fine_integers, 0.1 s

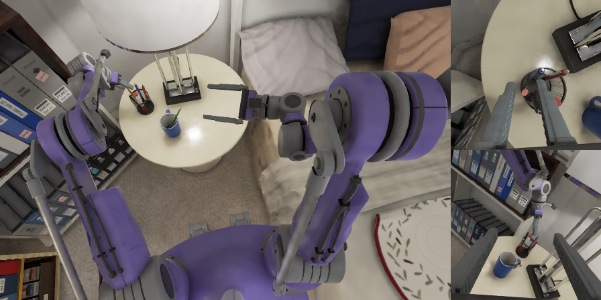R 399 -51 381, 44 87 -21, 86 -34 37, 80. L 701 264 148, 31 -24 -92, -34 -93 13, 30. Camera 13 -12 975, 35 -8 -93, -22 -98 0
39888,-5136,38053,-15777,-14606,-16280,8000,70089,26438,14801,28656,-4710,5150,2963

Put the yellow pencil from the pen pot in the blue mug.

39879,-5137,38052,-15774,-14605,-16283,8000,70087,26446,14902,28658,-4710,5154,0
